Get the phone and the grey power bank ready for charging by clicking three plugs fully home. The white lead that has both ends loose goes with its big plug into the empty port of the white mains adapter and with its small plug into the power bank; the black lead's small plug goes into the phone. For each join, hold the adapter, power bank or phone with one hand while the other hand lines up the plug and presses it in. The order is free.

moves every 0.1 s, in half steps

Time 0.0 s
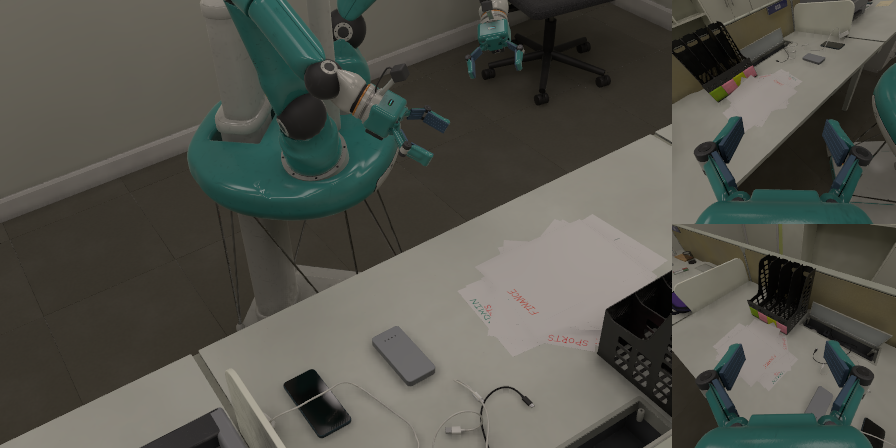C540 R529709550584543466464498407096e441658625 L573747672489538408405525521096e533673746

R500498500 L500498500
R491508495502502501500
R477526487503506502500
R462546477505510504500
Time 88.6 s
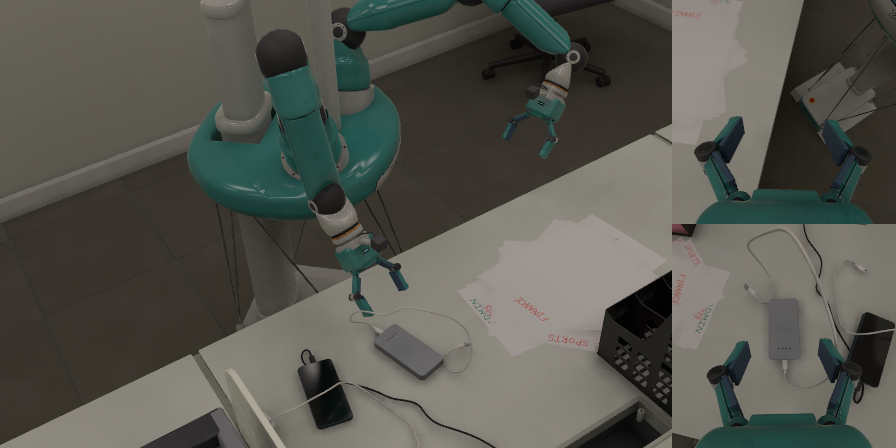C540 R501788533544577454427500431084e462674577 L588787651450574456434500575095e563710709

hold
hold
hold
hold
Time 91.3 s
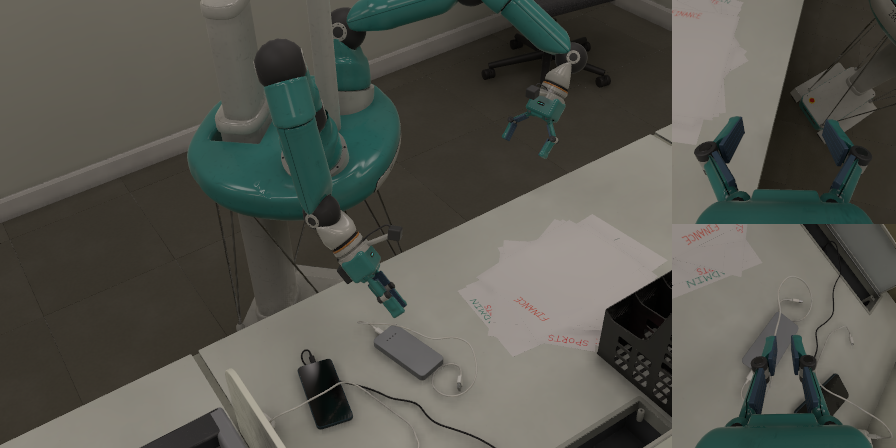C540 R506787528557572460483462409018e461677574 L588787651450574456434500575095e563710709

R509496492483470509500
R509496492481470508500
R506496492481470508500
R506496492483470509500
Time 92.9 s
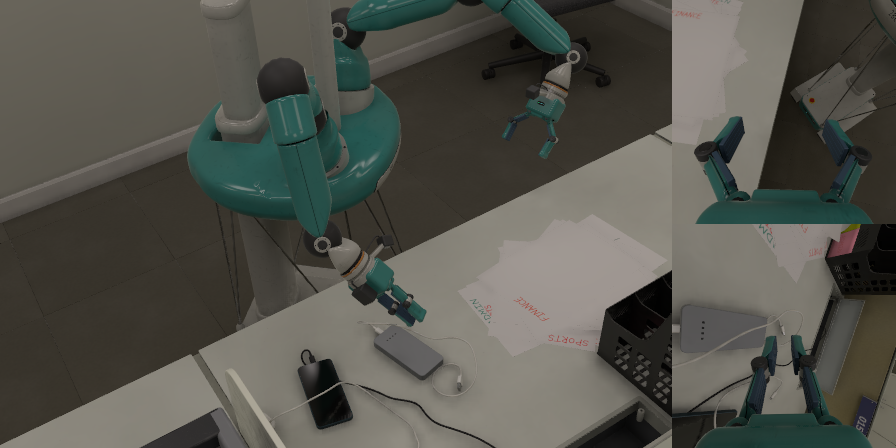C540 R514787521568569477563428470018e462683568 L588787651450574456434500575095e563710709

R505498494481472508500
R508498493481470508500
R508498493479470507500
R506500492479470507500
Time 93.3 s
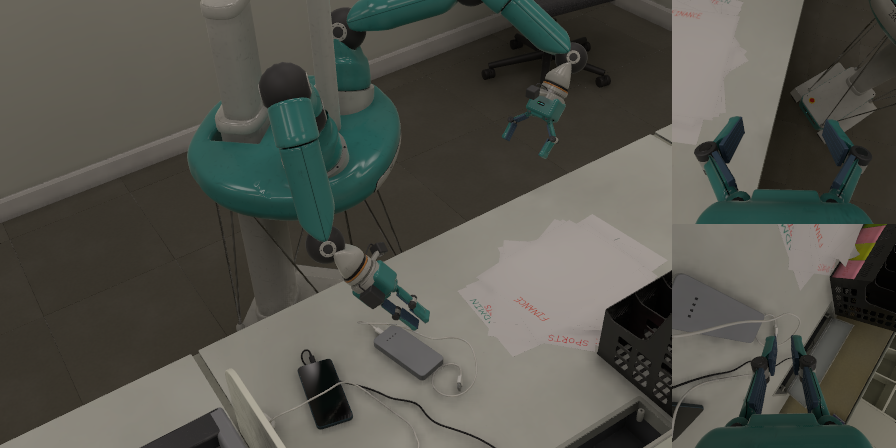C540 R515787519569570482571430497018e462685566 L588787651450574456434500575095e563710709

R505500494481470508500
R505500494481472508500
R506498492479472507500
R506498492479470507500
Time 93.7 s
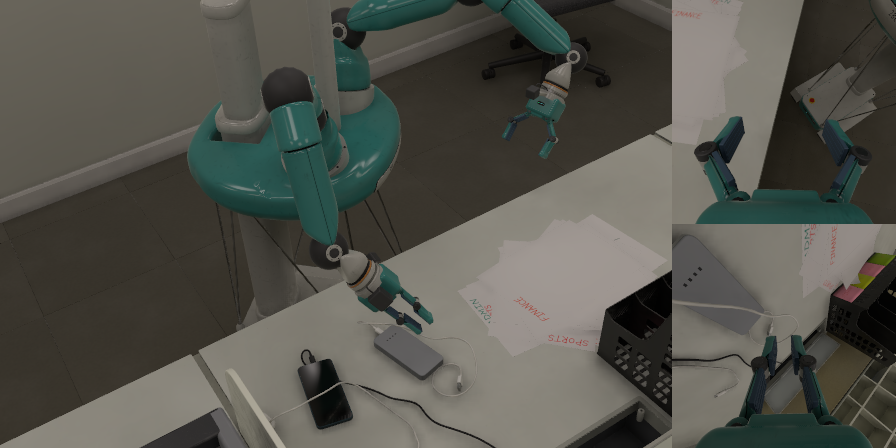C540 R517787518568572487572435524018e463687565 L588787651450574456434500575095e563710709

R506500492481470508500
R507500495481470508500
R507500495479470507500
R505500494479472507500
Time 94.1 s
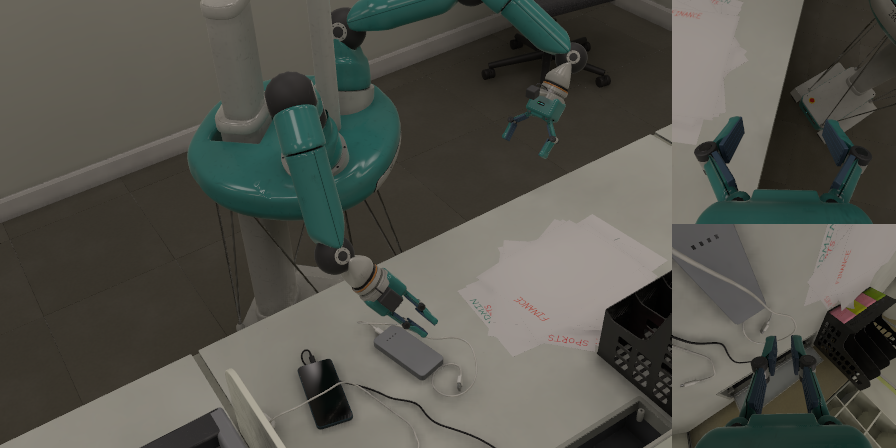C540 R518788516567574492567445550018e465688564 L588787651450574456434500575095e563710709

R503500492481472508500
R505500491481470508500
R506502492481470508500
R507502495481470508500
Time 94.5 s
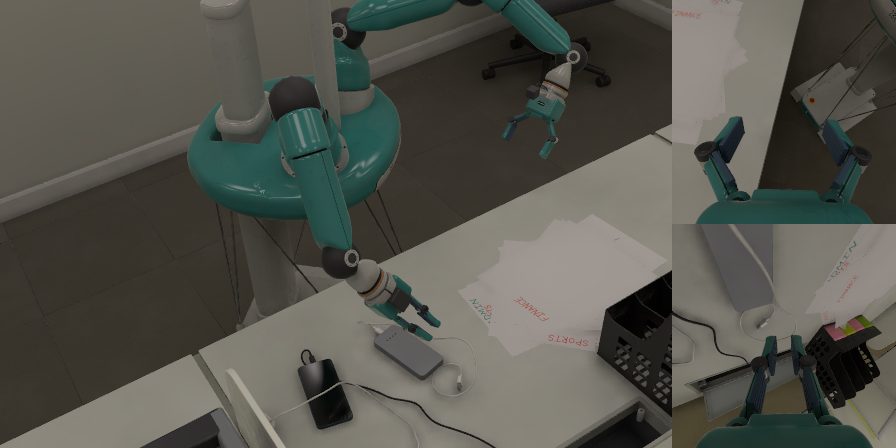C540 R520789515564577495556458571018e466690562 L588787651450574456434500575095e563710709

R505500494479470507500
R505500494481470505500
R505500494482470506500
R506502492481470508500
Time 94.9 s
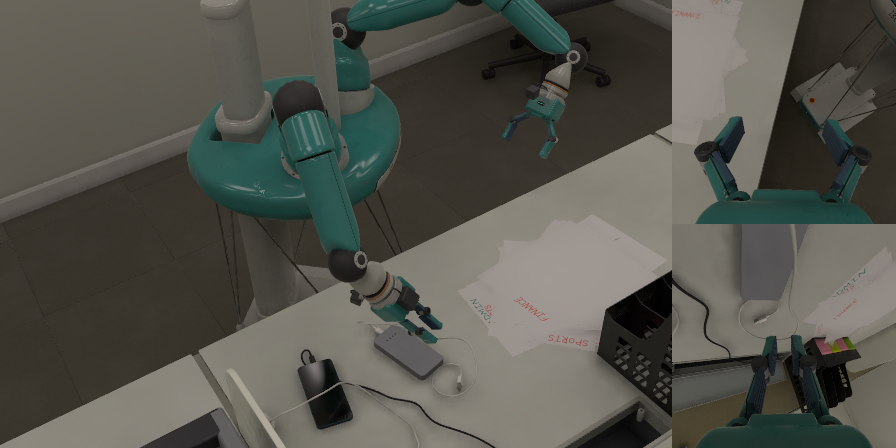C540 R521790513560580499539472588018e468691561 L588787651450574456434500575095e563710709

R506502492481470508500
R505500494481470508500
R505502494483470509500
R505502494483470509500
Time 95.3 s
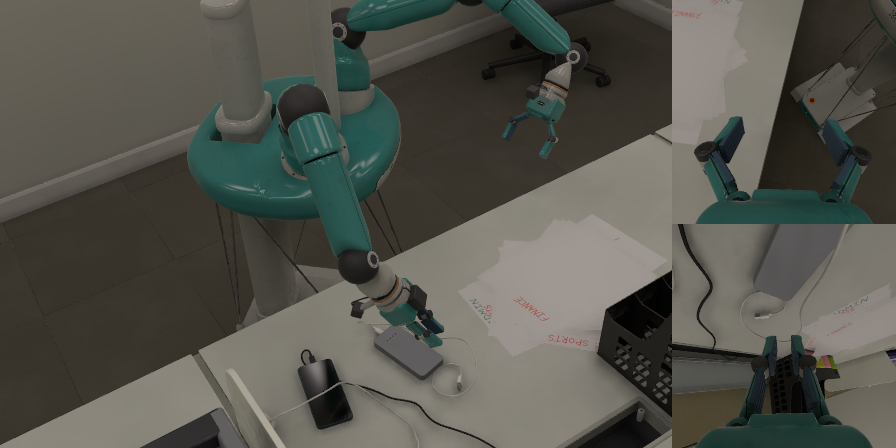C540 R523791512555584501518488598018e470693560 L588787651450574456434500575095e563710709

R506502492482470506500
R503502492482470506500
R503502492483470509500
R505502494483470509500
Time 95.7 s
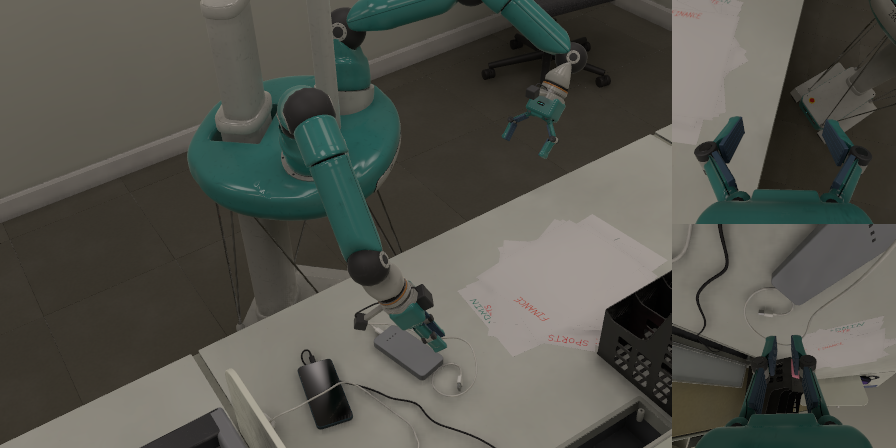C540 R524792510550587501494502600018e472695560 L588787651450574456434500575095e563710709

R506502492483468509500
R506502492484468508500
R506502492484470508500
R505502494485472509500
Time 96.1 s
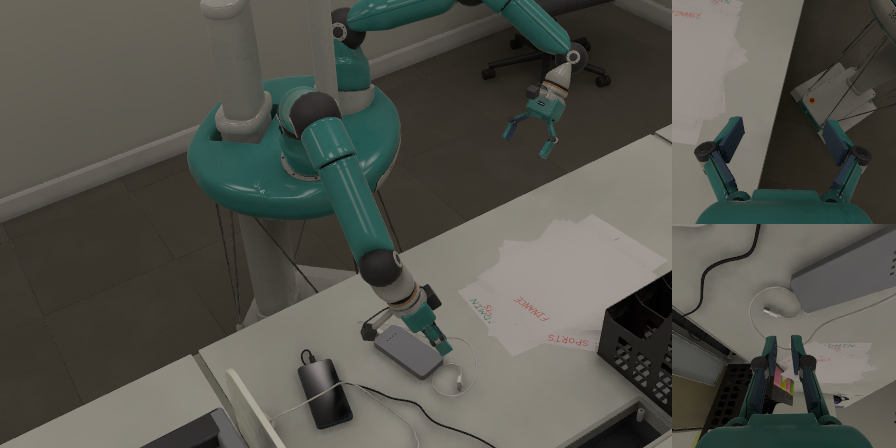C540 R525793508544590501470513595018e475696559 L588787651450574456434500575095e563710709

R502500497491482505500
hold
hold
R501500496493488505500
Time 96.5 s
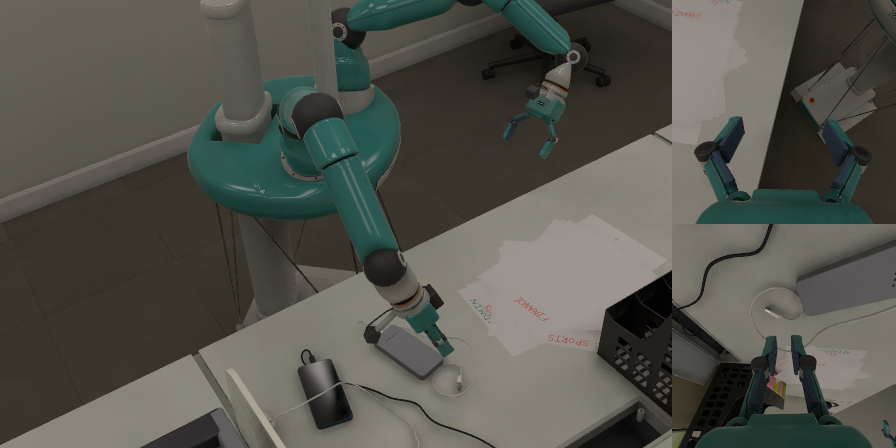C540 R526793508542591501464515592018e476697559 L588787651450574456434500575095e563710709

R503502492485474509500
R505504494485468509500
R505504494485468509500
R505504491484468510500
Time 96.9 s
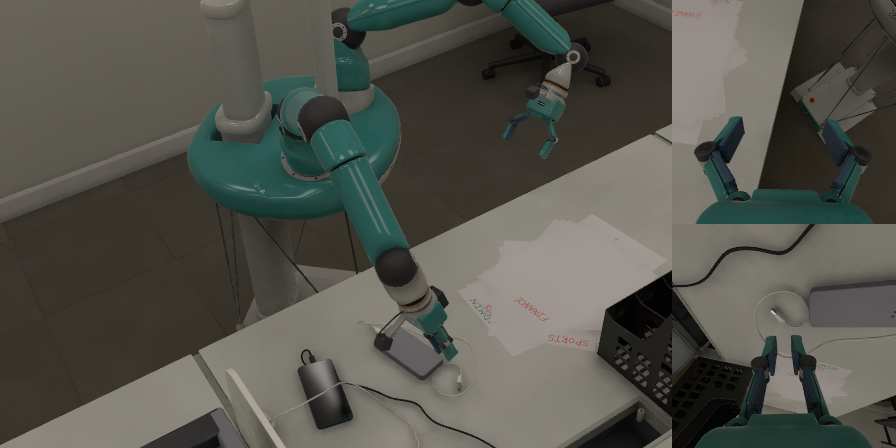C540 R527794506535594500442522578018e478699558 L588787651450574456434500575095e563710709

R505502491486468512500
R506502492486468512500
R506504492487468510500
R506504492487468510500
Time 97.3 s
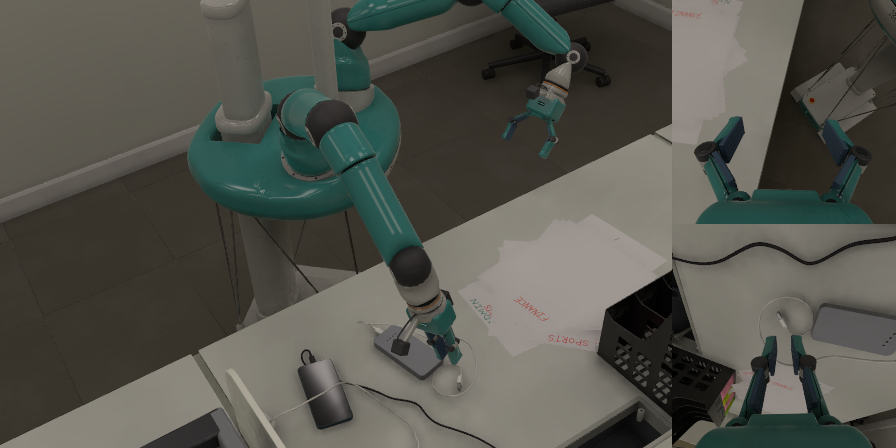C540 R528795504528596498424524561018e482701558 L588787651450574456434500575095e563710709

R505504491486468512500
R503504492486468512500
R505504494489470511500
R503504492489472511500
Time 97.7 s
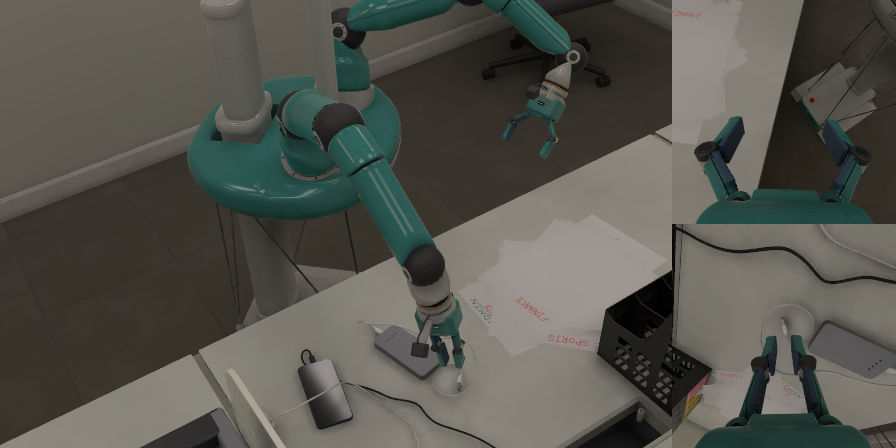C540 R530797502520598493409521535018e485703558 L588787651450574456434500575095e563710709

R503504492490474510500
R504500495494480508500
R502500497495488506500
R501500498498494503500
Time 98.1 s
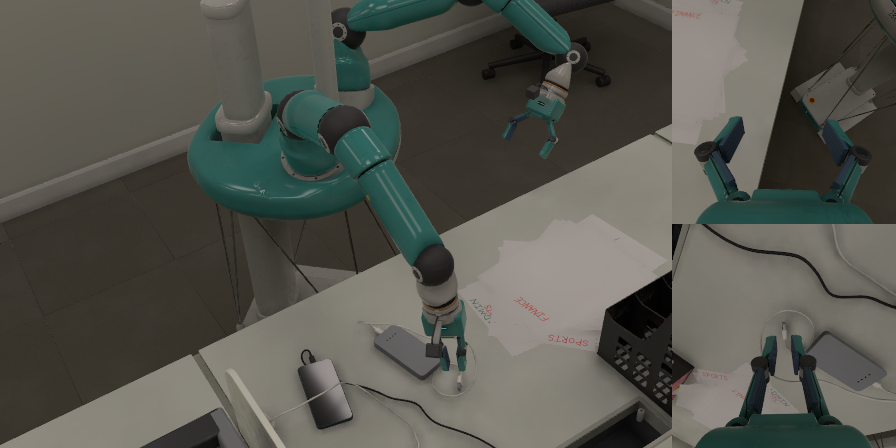C540 R531798501515598491404517522018e487704558 L588787651450574456434500575095e563710709

hold
R497496500
hold
hold
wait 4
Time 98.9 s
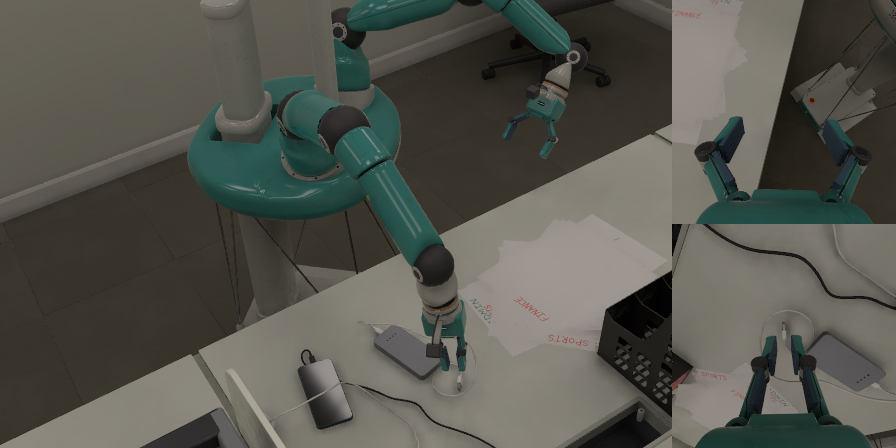C540 R530798501515598491404517522018e487704558 L588787651450574456434500575095e563710709

hold
hold
R502518497500500500496
R505538497
R507546495501502498500
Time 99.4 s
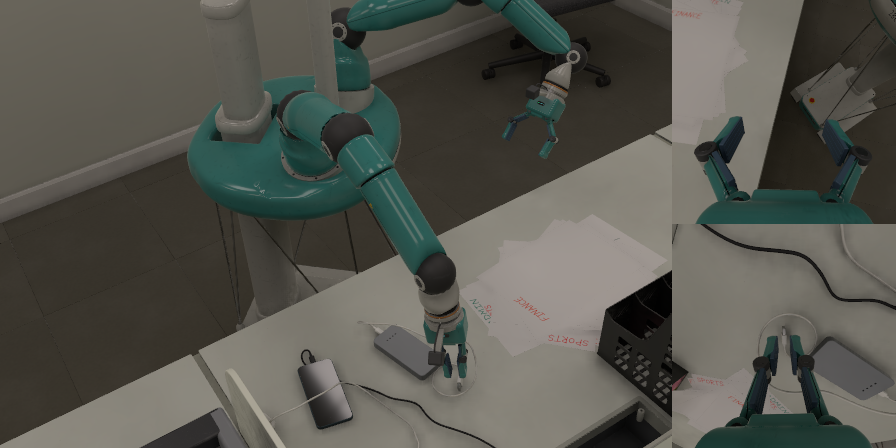C540 R531804500515598491404517522014e488707557 L588787651450574456434500575095e563710709

R505540494
R504532495
R502526494
R502518491
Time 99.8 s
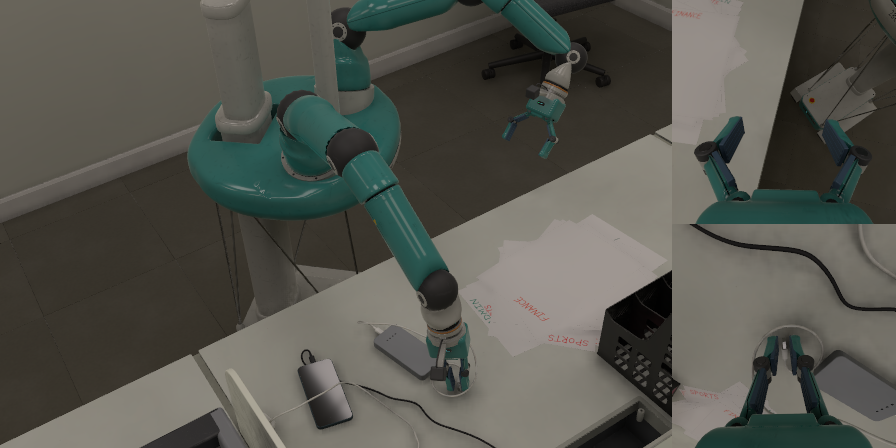C540 R532811499516598491404517523014e490714555 L588787651450574456434500575095e563710709

R499512492
R498506493
hold
hold
R500496500500500500486
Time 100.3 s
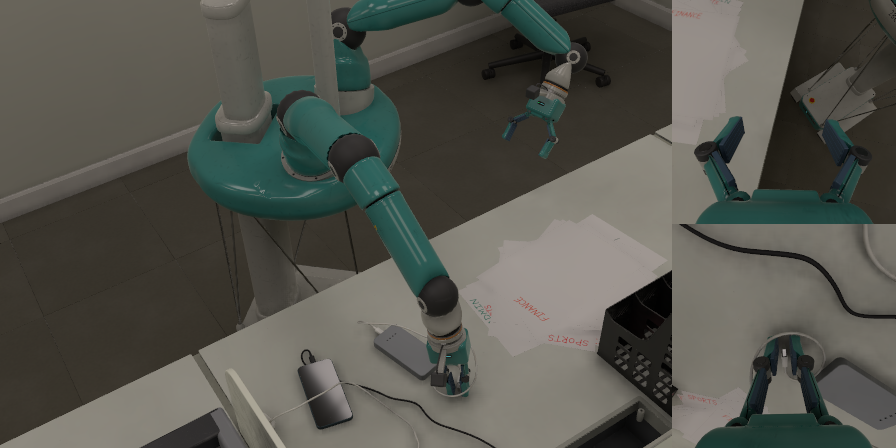C540 R532813498516598491404517523014e490717554 L588787651450574456434500575095e563710709

hold
hold
hold
hold
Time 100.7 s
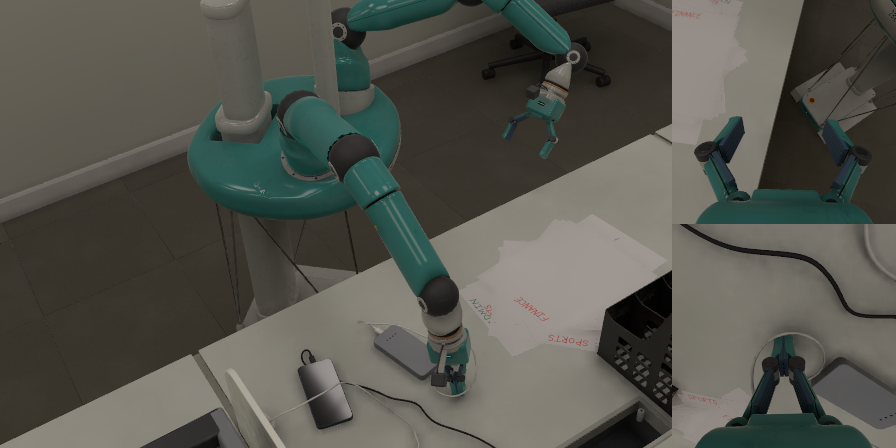C540 R533813498515598492404517523000e491717554 L588787651450574456434500575095e563710709

hold
hold
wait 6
R499496502500500500518
hold
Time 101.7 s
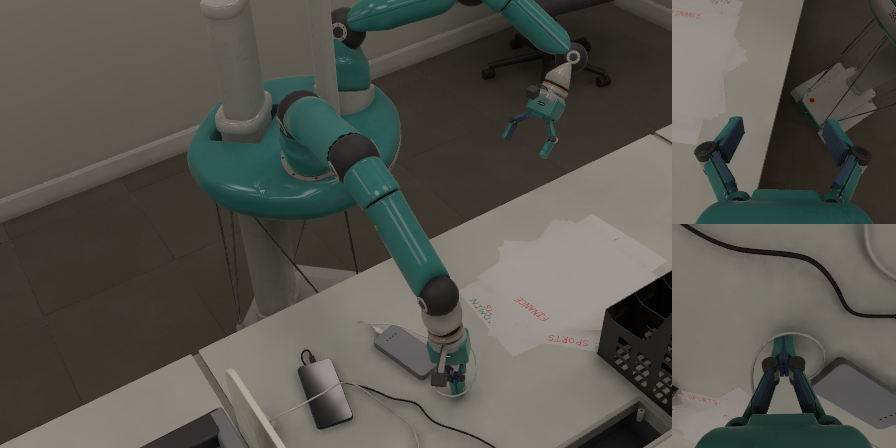C540 R532813498515598492404517523000e491717554 L588787651450574456434500575095e563710709

hold
hold
R498498499
hold
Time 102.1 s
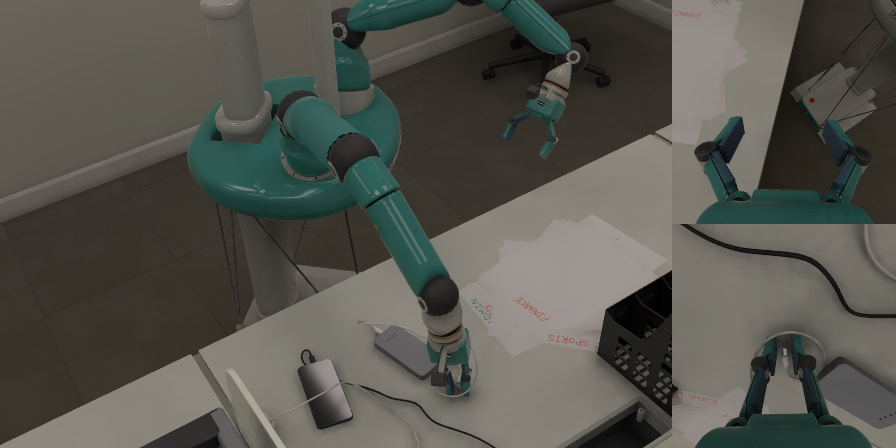C540 R532813498515598492404517523018e491717554 L588787651450574456434500575095e563710709

R499498502501500498500
R499498502504500498500
R499496502
R500496503506498499500
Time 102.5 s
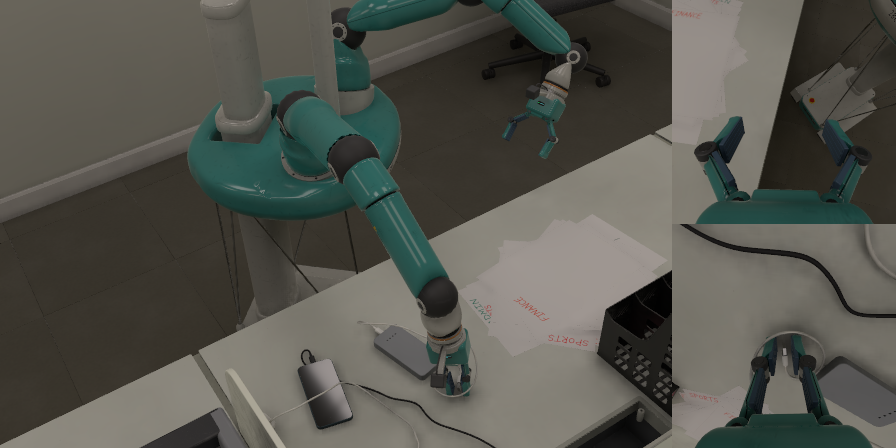C540 R533813498516598494404517523018e490718554 L588787651450574456434500575095e563710709

R499496504506498499500
R498498503506500499500
R500498503504500498500
R500498503504498498500
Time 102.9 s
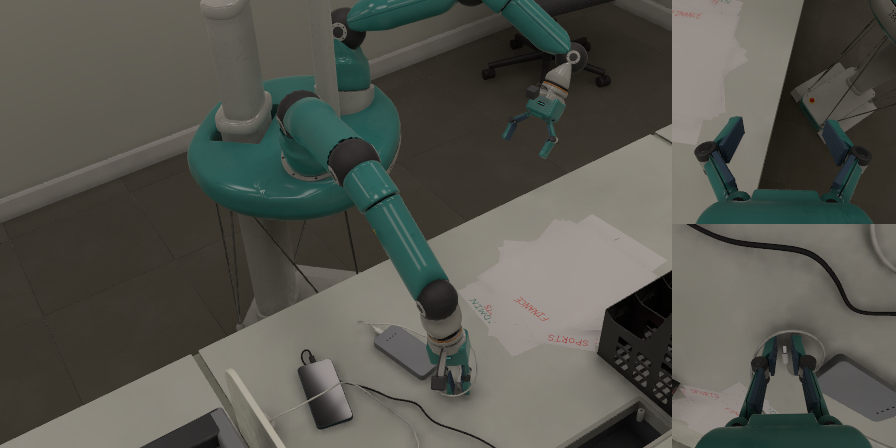C540 R533813499517599498404517523018e490719553 L588787651450574456434500575095e563710709

R500496503506498499500
R499496504506500499500
R499498502504500498500
R498498503507498498500
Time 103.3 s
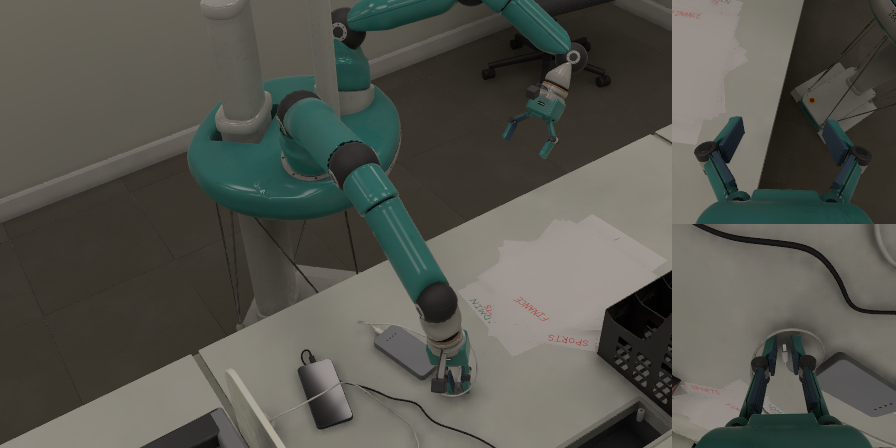C540 R533812499518598502404517523018e490721553 L588787651450574456434500575095e563710709

hold
hold
R502496501
R500496500500500500482
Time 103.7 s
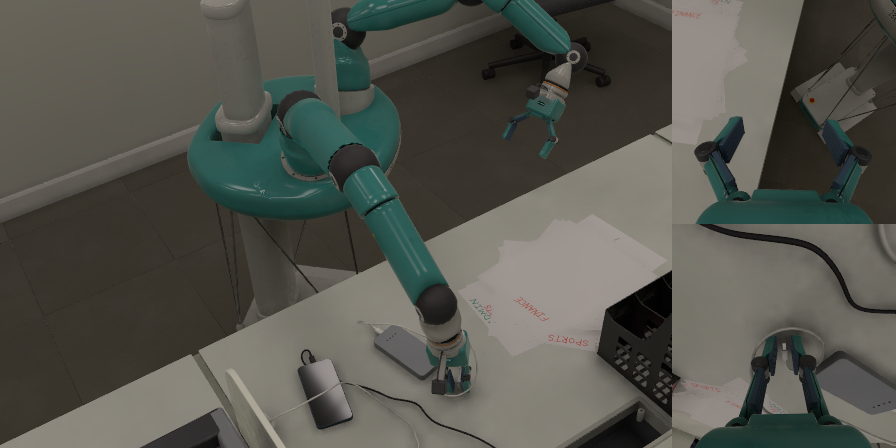C540 R533812500518598504404517522018e490722553 L588787651450574456434500575095e563710709

hold
hold
hold
hold
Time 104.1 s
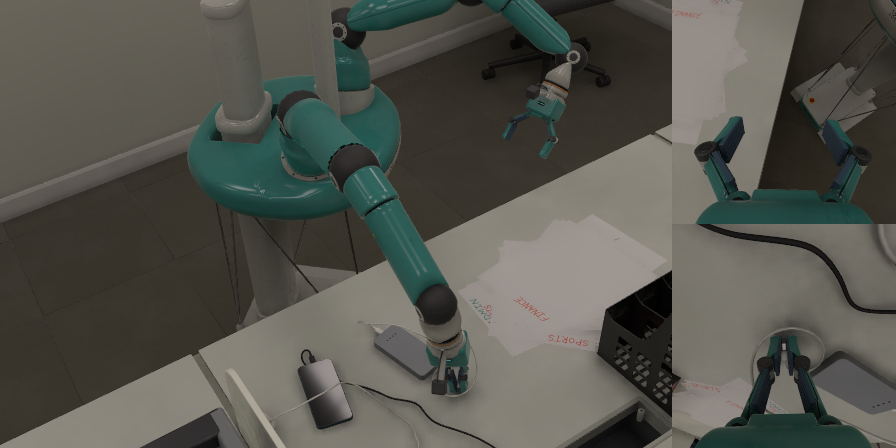C540 R533812499518598504404517522007e490722553 L588787651450574456434500575095e563710709

hold
hold
hold
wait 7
R498472503 L494498495501492506460
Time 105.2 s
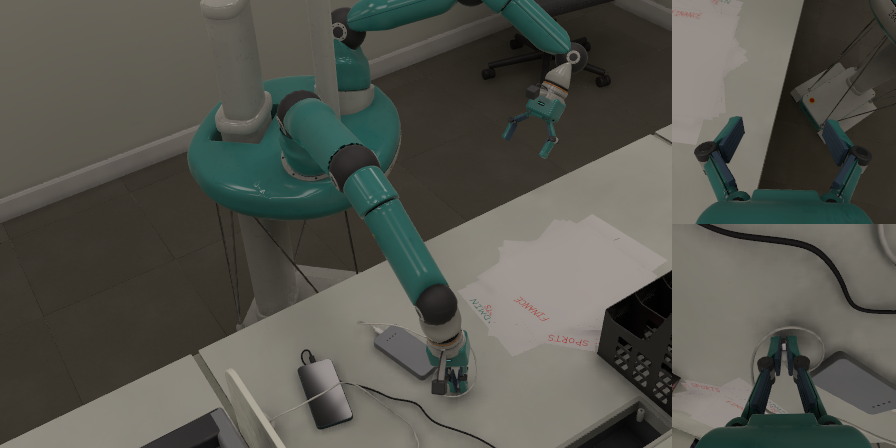C540 R533812499518598504404517522006e490722553 L588787651450574456434500575095e563710709

R495446506 L490496490504484511460
R494424511 L488494486508480516460
R493412512 L486494482509476520460
R493406509 L485496480509472520460
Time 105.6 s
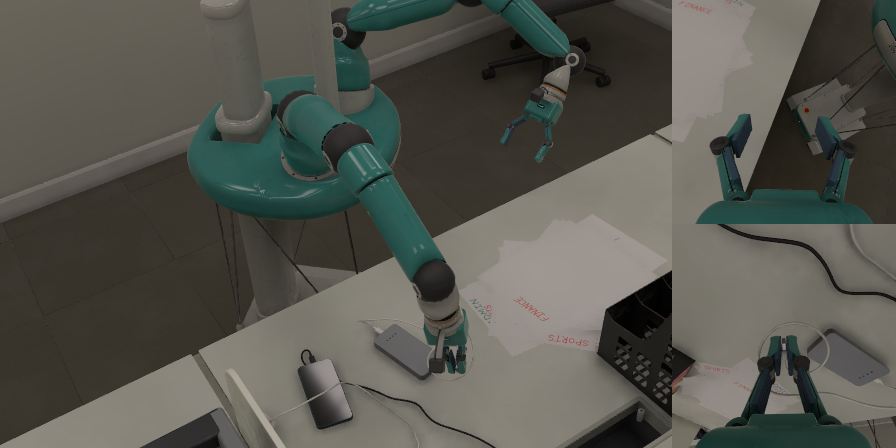C540 R532797501518598503404517522006e488710556 L586787647448570452424487564074e563710709

R494406511 L482496481508472522460
R493406512 L484494482508472522466
R493406512 L485496480509472520500
R494406513 L485494480509472520500
